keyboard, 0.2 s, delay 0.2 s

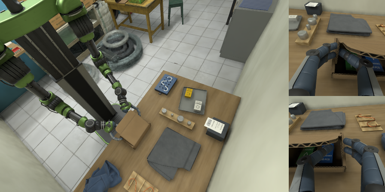R -316 967 329, 77 41 -49, -53 -2 -85, 24, tips 0 -18 143, 12 23 147, -12 23 145. L -204 967 478, 75 40 -52, -57 2 -82, 0, tips 0 9 142, 12 -5 147, -12 -8 143. Base. Camera 1873, -13 82 56, 99 16 0

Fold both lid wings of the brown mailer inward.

R> a17 r12 w14 k5 q4 j3 z12 thumb 0 -1 1 index 0 -1 1 middle 0 -5 1
